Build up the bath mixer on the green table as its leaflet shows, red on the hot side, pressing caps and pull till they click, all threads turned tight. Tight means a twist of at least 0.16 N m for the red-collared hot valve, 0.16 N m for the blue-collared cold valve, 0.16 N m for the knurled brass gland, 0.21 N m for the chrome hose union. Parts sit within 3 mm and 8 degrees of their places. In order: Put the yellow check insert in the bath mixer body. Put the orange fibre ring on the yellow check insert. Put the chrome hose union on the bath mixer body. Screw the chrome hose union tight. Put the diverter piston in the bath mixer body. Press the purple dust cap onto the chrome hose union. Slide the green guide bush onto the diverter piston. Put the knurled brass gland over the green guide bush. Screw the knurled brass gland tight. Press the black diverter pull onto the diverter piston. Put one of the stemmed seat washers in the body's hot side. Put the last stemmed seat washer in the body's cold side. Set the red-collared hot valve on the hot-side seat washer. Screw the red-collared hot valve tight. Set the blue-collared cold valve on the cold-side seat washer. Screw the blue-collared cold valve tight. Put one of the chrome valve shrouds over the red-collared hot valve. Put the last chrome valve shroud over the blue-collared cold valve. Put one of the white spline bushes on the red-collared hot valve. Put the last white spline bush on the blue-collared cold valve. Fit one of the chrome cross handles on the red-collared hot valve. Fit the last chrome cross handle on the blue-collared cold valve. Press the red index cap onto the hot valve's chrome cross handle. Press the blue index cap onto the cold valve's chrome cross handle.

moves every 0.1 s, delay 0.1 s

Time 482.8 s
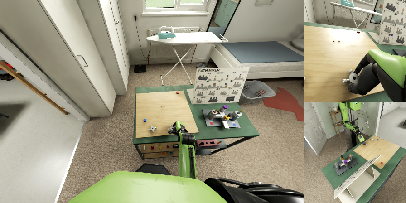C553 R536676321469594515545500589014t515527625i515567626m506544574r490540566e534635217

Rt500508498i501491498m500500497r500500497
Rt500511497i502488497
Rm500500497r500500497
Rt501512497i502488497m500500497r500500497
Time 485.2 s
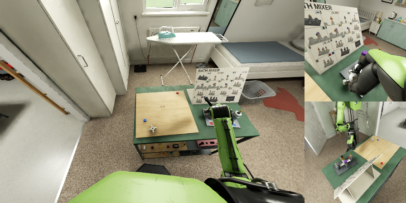C553 R598646340487594532594500535012t516528624i516565626m507545562r490543556e580626243

R541492512500514500500
R531499508500509500500
R518501504500504499500
hold
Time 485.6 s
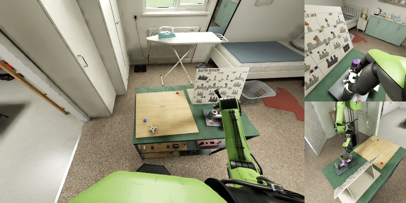C553 R613644344493594534598501519012t516528624i516565626m507545562r490543556e586620251

hold
hold
R500500499
R500502498
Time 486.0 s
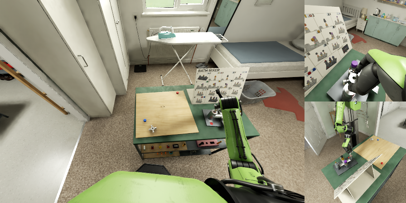C553 R614644344494594534598500518012t516528624i516565626m507545562r490543556e587620252

R500504498t500511497
R500505498
R500505499
R500506500500499500500
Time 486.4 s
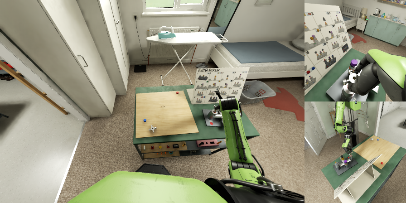C553 R614646344494594534598500519012t515528624i516565626m507545562r490543556e587620250

R500506500
R499506500500499500500
R499505500
R499505500500499500500
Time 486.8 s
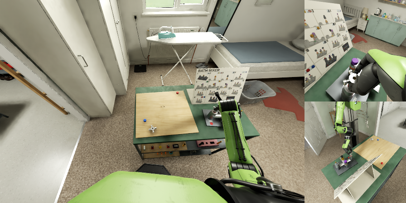C553 R614648344493594534598500520012t515528624i516565626m507545562r490543556e587621250

R500506500
R500506500500499500500
R500506500500499500500
R500507499
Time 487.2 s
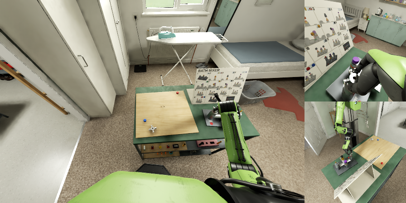C553 R614650344493594534598500521012t516528624i516565626m507545562r490543556e586621249

R500508499499499500500
R500506500
R499504499500499500500
R499502499
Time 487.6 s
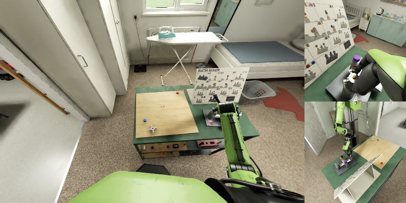C553 R614653344492594533597500522012t516528624i516565626m507545562r490543556e586621249

hold
hold
Rt500505499i500494498
Rt501500500i500500501
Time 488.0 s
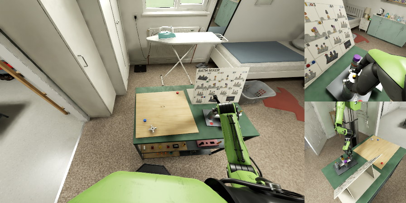C553 R614654344492594533597500523012t516528624i516566626m507545562r490543556e586622248

Rt500498500i500501500
Rt500497500i501502500
Rt499496500i500503499
Rt499492500i500508499m500499503r500499502
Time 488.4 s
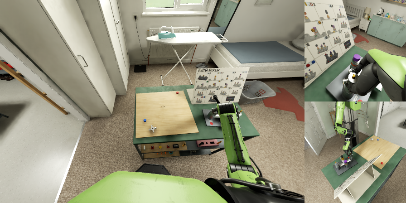C553 R614654344492594533597500523016t517526624i516568626m507545562r490543556e586622249

Rt499484500i500516499m500499506r500499505
Rt499483500i500517500r500499505
R500500500m500500506r500499506
Rm500500506r500499505
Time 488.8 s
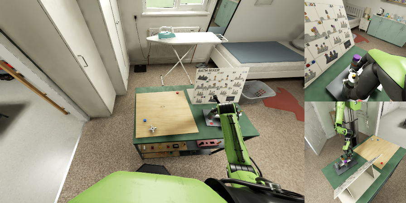C553 R614654344492594533597500523040t515510624i516585625m507544568r490542561e586622248

Rr500499504
Rm500500503r500499502
R499500500m500500502
hold
R498500500
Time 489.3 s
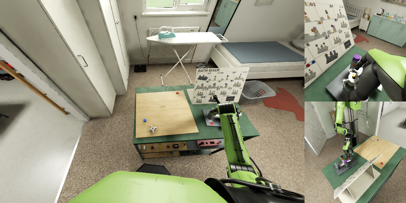C553 R614654344492594533597500523044t515506624i516587626m506544574r490540566e586622248

R497500499500499500500
R497500499
R497499499
R497499499500499500500
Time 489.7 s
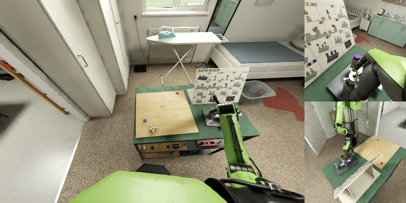C553 R613654344492594533597500524044t515506624i516587626m506544574r490540566e585622248

R497500499
R497500499
R497500499500499500500
R497499499
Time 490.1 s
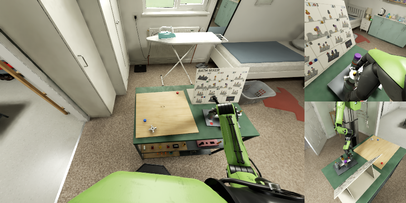C553 R612653343491594533597500525044t515506624i516587626m506544574r490540566e585622247

R497499500
R497500500
R497500499500499500500
R497500500
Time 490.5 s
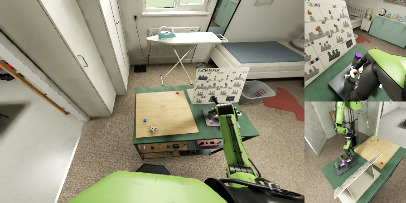C553 R611653343491594533597500526044t515506624i516588626m506544574r490540566e585623247

R498499503500499500500
R498500505500499500500
R497500505500498500500
R497500504500498500500
